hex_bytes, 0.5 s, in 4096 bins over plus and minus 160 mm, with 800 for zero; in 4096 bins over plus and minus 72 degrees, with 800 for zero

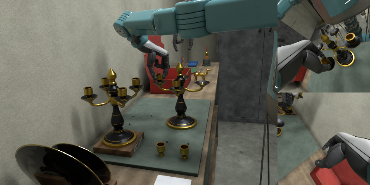R 196 145 1109, 0 100 0, -100 0 1, 28, tips 15 17 124, 15 76 125, 6 44 74. L 60 206 851, 0 100 0, -93 0 -37, 11, tips 15 -29 124, 15 -65 125, 7 -44 63. Camera 408, -2 30 95, 100 8 0

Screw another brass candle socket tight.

800801800800800800B598008008008008008008008008007F87FF80C7FA7F7677DC17F58BF82D7E8749832800800800
